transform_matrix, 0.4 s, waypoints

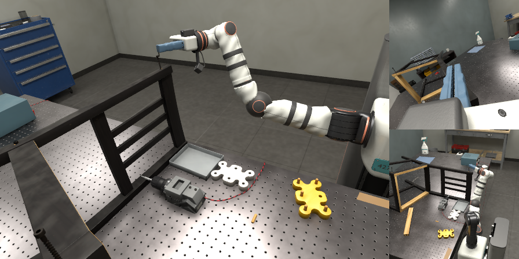R 245 -705 391, 87 -49 6, -48 -87 -15, 3. Camera 876 -182 627, -68 -47 -56, -51 86 -10
matrix: -0.127 -0.476 0.870 0.245 -0.096 -0.867 -0.488 -0.705 0.987 -0.146 0.064 0.391; gripper: 0.003

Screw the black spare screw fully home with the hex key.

matrix: -0.116 -0.487 0.866 0.245 -0.104 -0.861 -0.498 -0.705 0.988 -0.147 0.049 0.391; gripper: 0.002
